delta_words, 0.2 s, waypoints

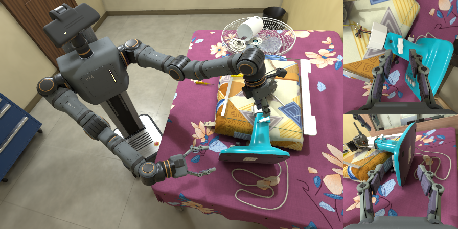R 48 677 261, 95 18 26, 21 28 -94, 70. L 274 603 422, 36 92 -14, 21 -23 -95, 35. Camera 828, -11 81 58, 99 13 0

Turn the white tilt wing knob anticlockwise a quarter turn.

R down 8 L left 1 down 8 ccw 1
